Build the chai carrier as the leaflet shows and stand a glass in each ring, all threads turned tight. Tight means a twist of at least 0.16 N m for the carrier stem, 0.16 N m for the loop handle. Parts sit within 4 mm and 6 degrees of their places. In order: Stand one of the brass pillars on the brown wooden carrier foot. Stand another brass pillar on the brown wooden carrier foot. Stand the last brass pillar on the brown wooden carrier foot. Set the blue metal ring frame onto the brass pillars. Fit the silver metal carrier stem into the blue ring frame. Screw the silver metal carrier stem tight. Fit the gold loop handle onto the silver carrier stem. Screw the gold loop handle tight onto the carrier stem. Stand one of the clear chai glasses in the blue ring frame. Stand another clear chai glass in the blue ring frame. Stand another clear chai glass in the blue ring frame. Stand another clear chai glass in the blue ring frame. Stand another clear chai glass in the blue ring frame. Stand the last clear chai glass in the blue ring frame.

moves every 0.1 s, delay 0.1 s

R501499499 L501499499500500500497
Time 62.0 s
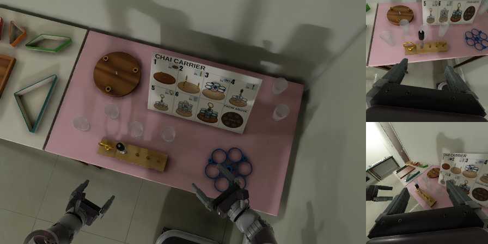C576 R520784280438529573578516560094e554708203 L429821270530573561586507450094e424711225

L505502500
L511506502501499500493
L519511504501498499500
L526516507501498498493
L530521510502498498500
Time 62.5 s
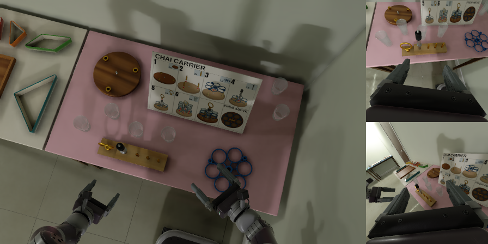C576 R520784280438529573578516560094e554708203 L435825272530573562587506451077e426714227

L531524513502498498492
L529525516502497498500
L526525519502497497493
L522526523502497497500
L517526527502497498492
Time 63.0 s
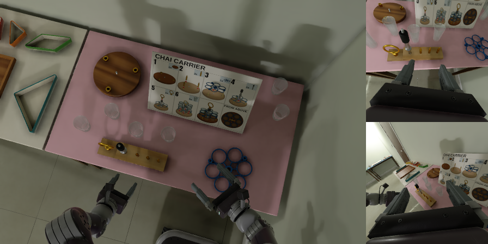C576 R520784280438529573578516560094e554708203 L450839281530569565589503455062e433728239

L511526530502497498500
L506525532502497498494
L503523532502497498500
L500520532502497498500
L498516526502498498500
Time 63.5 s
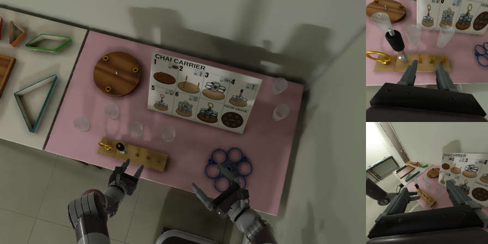C576 R520784281438529573578516560094e554708203 L454854299530566569592501460048e440745251

Re500500501 L498510517502498499496e504517499
L498505510
L498502506
L499501504
L500501502
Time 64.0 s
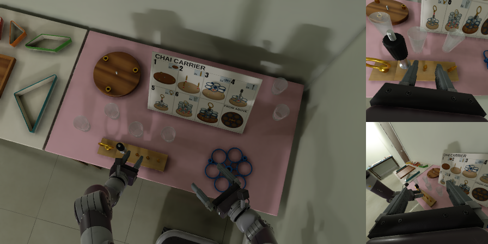C576 R520784280438529573578516560094e554708203 L453859307529564571592500462044e441753253

hold
hold
hold
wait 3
L501498498
hold
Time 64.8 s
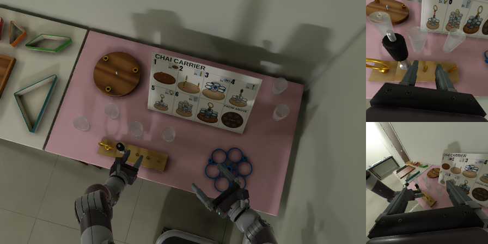C576 R520784280438529573578516560094e554708204 L453859307529565571593500462044e441754253

hold
L501500499500500500490
L502505503
L503510506500500500480
L504514508
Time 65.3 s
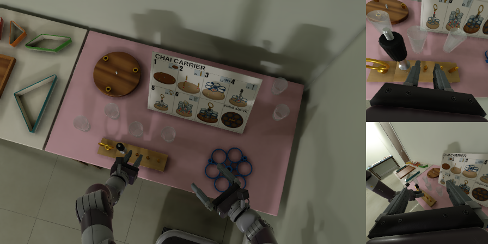C576 R520784280438529573578516560094e554708204 L454861308529565571593500462023e442755253

L504516508
L503515505
L501512503
L501506500
L501501499
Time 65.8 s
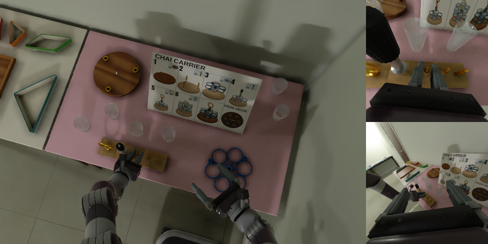C576 R520784281438529573578516560094e554708204 L455869311529565571592500462022e443764255

hold
hold
L500499499501500500477
hold
hold
hold
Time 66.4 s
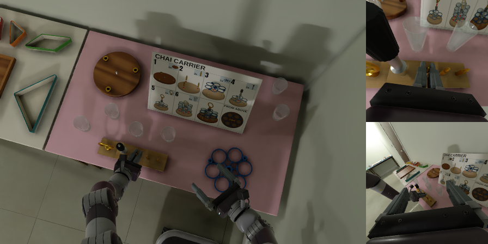C576 R520784280438529573578516560094e554708204 L455869311529564571593500462011e443764255

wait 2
L501490499
L501480499
L501473499
L502468499
L503463501
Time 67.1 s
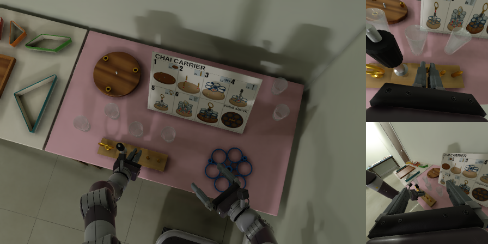C576 R520784281438529573578516560094e554708204 L455862311529564571593501462011e443757255

L505461504500502499500
L511464510500504499500
L518468517500507500500
L525475525500509500500
L531481530500511500500
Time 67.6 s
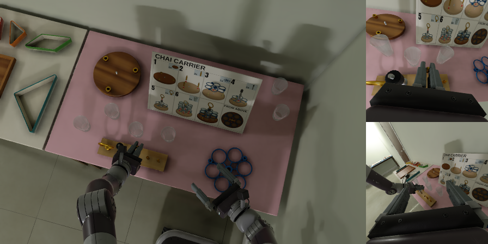C576 R520784280438529573578516560094e554708204 L460843316533564569590500457011e447741254

L533485532500512500500
L532487531500512500500
L527489526500510499500
L520491519501508499500
L513494512501505500500
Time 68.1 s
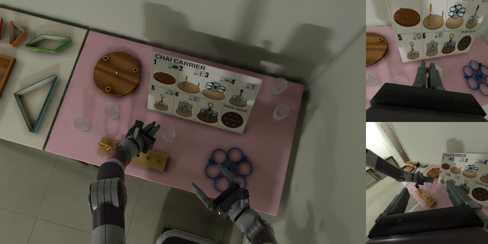C576 R520784281438529573578516560094e554708203 L476836333546565561580500439011e454739261

L509495506500503500500
L505496503
L502498501500501500500
hold
hold
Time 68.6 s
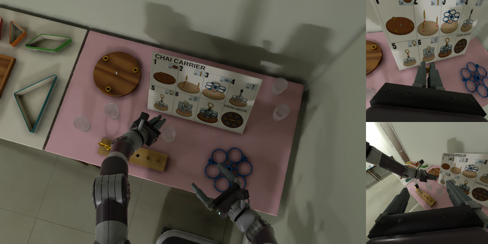C576 R520784280438529573578516560094e554708203 L480834338550565558576500435011e455740264

L500498499
B502507500
B506518500
B510530501
L496502502500500499500 B513540501
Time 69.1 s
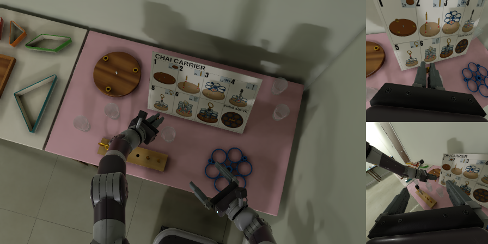C576 R517784282438528573578516560094e551708206 L477834340550565558576501435011e452740266

B515549501
B517556501
B518559501
B518559501
B518556502
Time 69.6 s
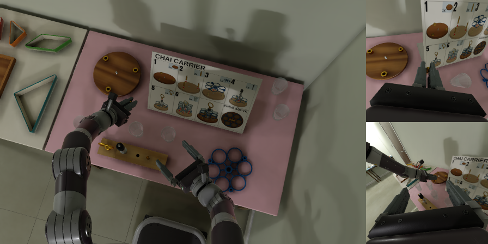C576 R489784300438529573578516560094e527708222 L450835357550564558576500435011e428740281

B516551502
B514544501
B511534500
L502497497 B507522500
B503510501
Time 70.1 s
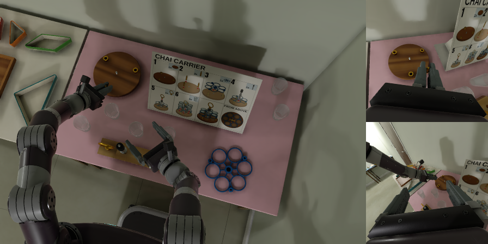C576 R467784315438529572578516561094e504708237 L427835372550564558576499435011e405740296

hold
hold
hold
hold
hold
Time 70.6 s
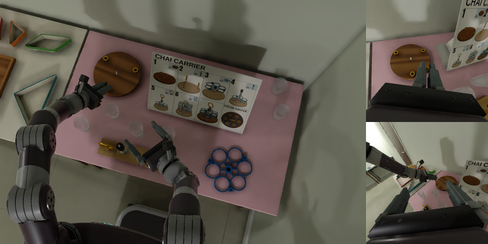C576 R467784315437529572578516561094e502708238 L427834371549564559576500435011e403740297

hold
hold
hold
L501504498
L500510499
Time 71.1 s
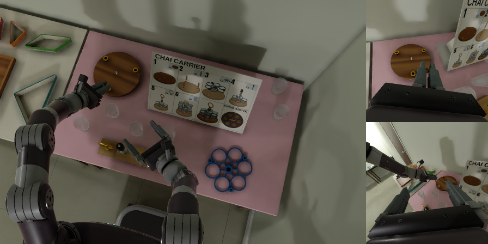C576 R467784315437529572578516561094e502708238 L427835372550564559576500435011e402740297

L500515499
L500519499
L501523498
L501526498
L500528498
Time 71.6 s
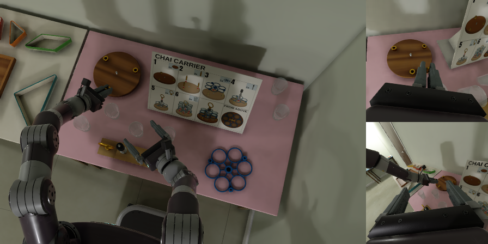C576 R467784315437529572578516561094e502708238 L427846372550564558576500435011e402749299

L500527499
L500520499
L500512498
L500506498
L501504498
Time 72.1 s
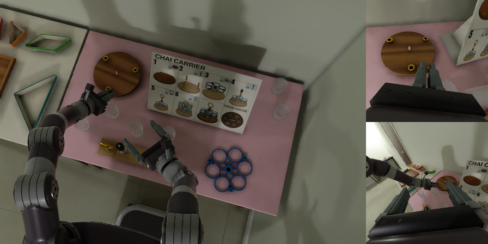C576 R467784315437529572578516561094e502708238 L427857371550564558576500435011e402761300

L501502499
L500501499
hold
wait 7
L500499500
L499499503
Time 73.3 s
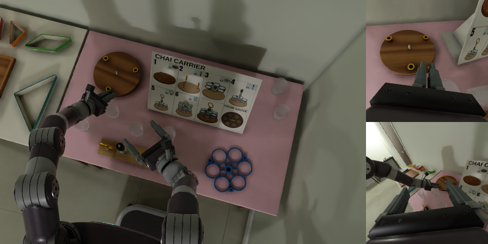C576 R467784315437529572578516561094e502708238 L427859371550564558576500435011e402762300

L497500508
L495500513
L493500516
L492500518500499501500
L493501516
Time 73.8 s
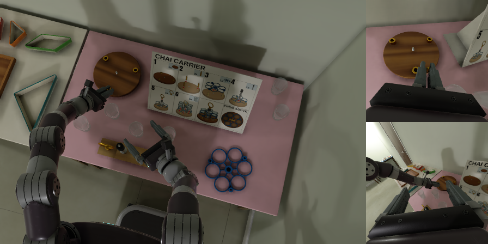C576 R467784315437529572578516561094e502708238 L424859377550564558576500435011e401766302

L495502512
L497503507
L499503503501500500500
L500503500
L500503499
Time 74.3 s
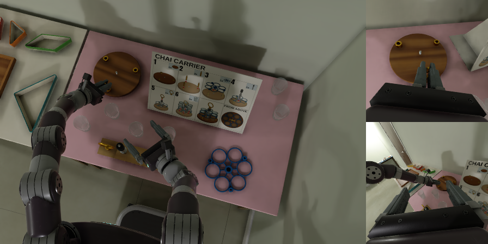C576 R467784315437529572578516561094e502708238 L422862383549565559577500436011e400772304

L500505498
L500505498
L501503499
hold
hold
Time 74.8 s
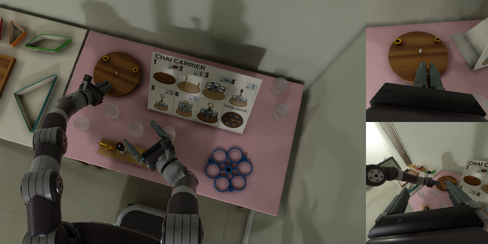C576 R467784315437529572578516561094e502708238 L422864383549564559577500436011e400775303

hold
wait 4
L501502499
L501506499
L501505499
L501502499500500500513
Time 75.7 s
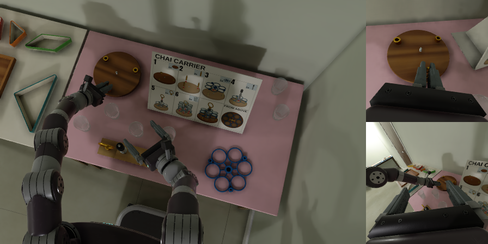C576 R466784315437529572578516561094e502708238 L422866383549564559577500436011e400777303

hold
hold
L500498499
hold
hold
hold
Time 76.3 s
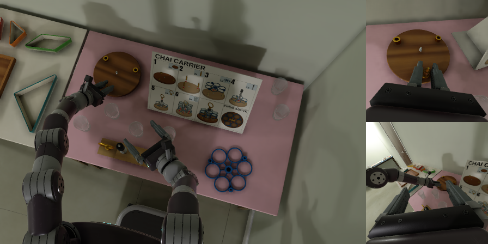C576 R467784315437529572578516561094e502708238 L422867384549564559577500436024e400778303

hold
hold
L500499499
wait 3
L499491496
L497482493
L498476489
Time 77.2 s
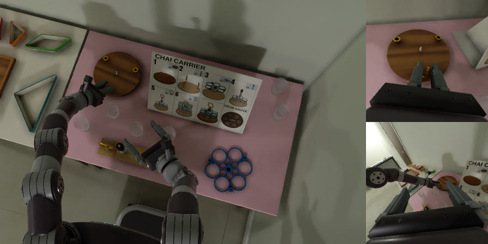C576 R467784315437529572578516561094e502708238 L421866383549564559577500436024e400776303

L501475483500500500503
L505476475
L508476467499499500500
L511475462
L512474460500500500503
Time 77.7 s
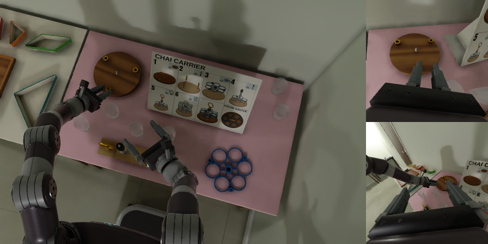C576 R466784315437529572578516561094e502708238 L422853372548565559578500437027e400757300

L514476459
L516478458499501501500
L519481457498502501500
L522484457498503500504
L526487458499505500500
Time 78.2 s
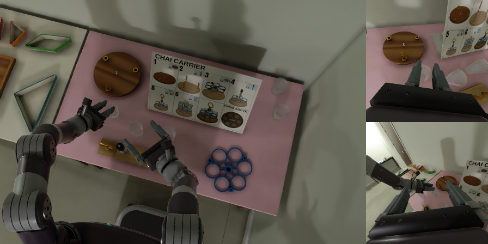C576 R467784315437529572578516561094e502708238 L430841351547566559577501437030e405738290

L528491459499506501503
L530495459498506501500
L531497459498507501500
L531499459498507501500
L531502460498507501504
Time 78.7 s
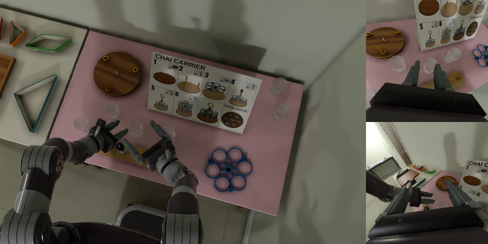C576 R467784315437529572578516561094e502708238 L445837329551568552571501430037e414730280

L529506461498506501500
L527510464499506501500
Re500500501 L522519470498505502500e518514488
L517527476498504502503
L512532482498502502500
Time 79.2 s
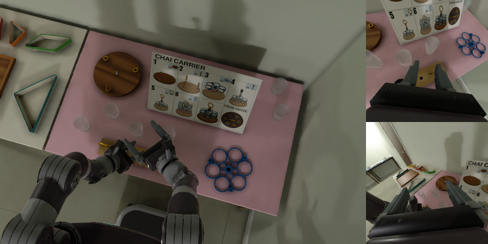C576 R467784315437529572578516561094e502708239 L459842310554572545564501423041e425732273

L507534489498501503500
L502527494498501502500
L500517497498501501500
L499510498499500501500
L499507498
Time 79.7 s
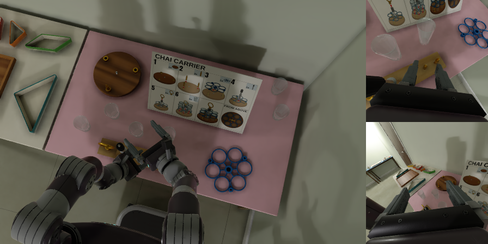C576 R467784315437529572578516561094e502708239 L463857305552575541561500421044e430745275

L500504499
L500502500
hold
hold
L500499499
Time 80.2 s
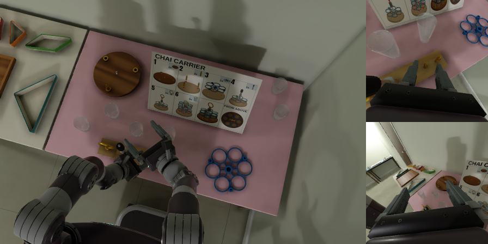C576 R467784315437529572578516561094e502708239 L463860305552575541562500421044e431747275

hold
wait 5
L499500499
hold
hold
hold
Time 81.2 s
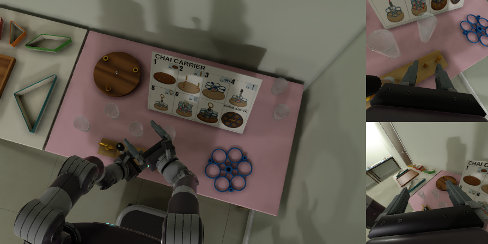C576 R467784315437529572578516561094e502708239 L463860305552575541562500421044e431747276

L503504502500500500490
L506510505500500500478
L508515506
L507516506
L505514503
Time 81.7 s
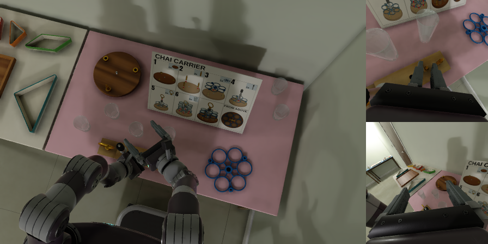C576 R467784315437529572578516561094e502708239 L466866307552576540562500421022e433752277

L503511501
L501506500
hold
hold
L500500499500500500478
hold
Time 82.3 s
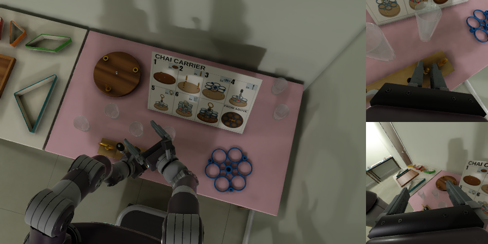C576 R467784315437529572578516561094e502708239 L467870308552575541562500421022e434757278

hold
hold
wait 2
L499490499
L499482499
L499477498
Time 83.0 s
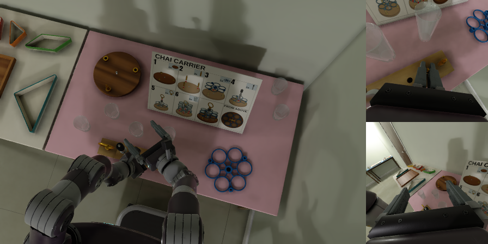C576 R467784315437529572578516561094e502708239 L467869308552575541562500421010e434756277

L497476496500502500500
L492479489500505500500
L484484483500508500500
L474487484500508500500
L465487488500505499500
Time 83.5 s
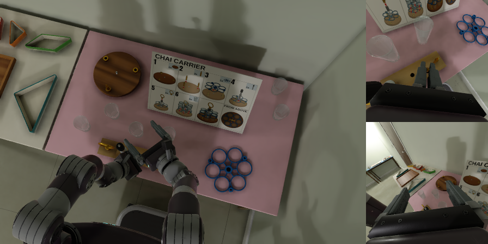C576 R467784315437529572578516561094e502708239 L463857304554576537556501417010e429744276

L460485494500501500500
L457484500500497500500
L460484504500493500500
L463483507500491500500
L464483513500489501500
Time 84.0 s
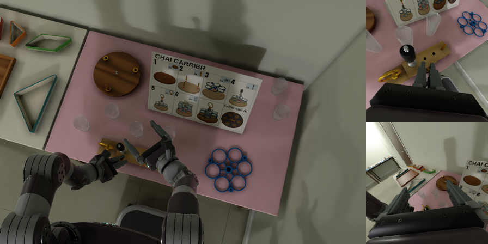C576 R467784315437529572578516561094e502708239 L442849302554575538557500418010e410736277

L464483520500488501500
L463483526500487500500
L462483529500487500500
L462484530500487501500
L465485529500488501500
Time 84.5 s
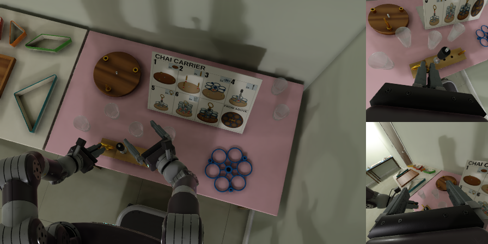C576 R467784315437529572578516561094e502708239 L422840313545575548574500432010e398728275

L471488524501490500500
L478491519501492500500
L486493512500495501500
L492495507500497501500
L496497503
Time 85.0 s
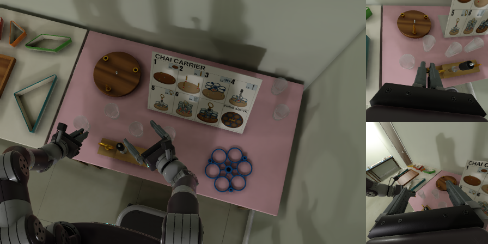C576 R467784315437529572578516561094e502708239 L407835325536576555584500445010e393724275

L498498501
hold
hold
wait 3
L501498498
hold
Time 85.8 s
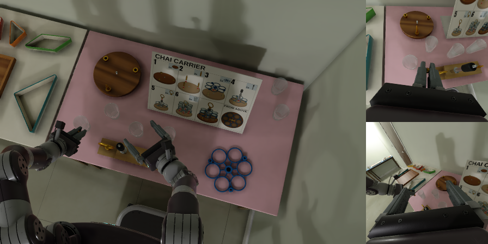C576 R467784315437529572578516561094e502708239 L406834326535576555584500446010e393724275

hold
L501499499
hold
B501500499
B507504492
B518510478
B531516463
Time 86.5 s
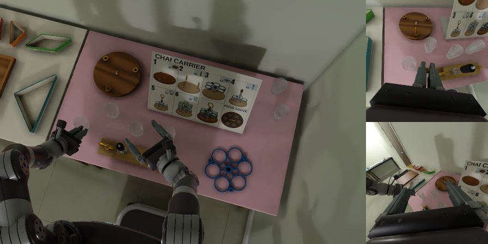C576 R468784316439529574579516559094e502708239 L408833328536575555583501445010e393724277

B542520451
B549523444
B552525440
B552524440
B547522445
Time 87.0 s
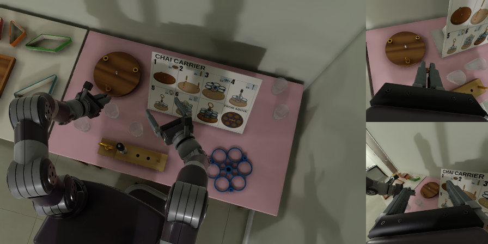C576 R487784339455529584589516542094e505708254 L431834363546576546571500429010e405724311

B538519454
B527514467
B515507482
hold
hold
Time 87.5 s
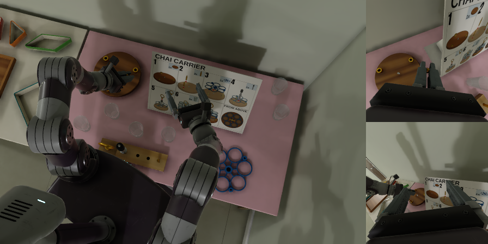C576 R502785351466529589594516530094e509708265 L450834381552576540561500421010e419723337

hold
L500500501500499500500
hold
hold
hold
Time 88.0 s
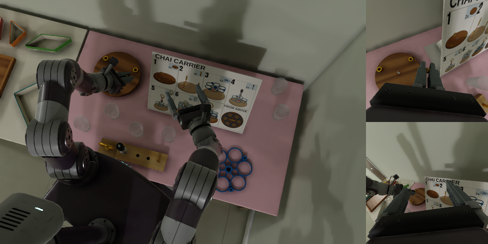C576 R502784350466529589594516531094e509708266 L449834381551576541562500421010e419724337

hold
hold
hold
L501505502
L501511505
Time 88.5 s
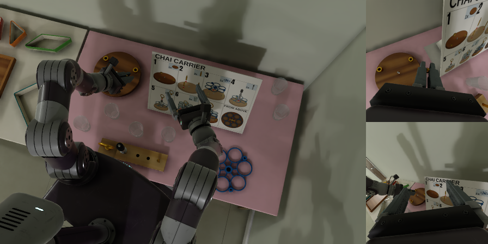C576 R502784349466529589594516531094e509708266 L449834381551576541562501421010e419724337

L502516507
L502520509
L502524510
L503526511
L503528513
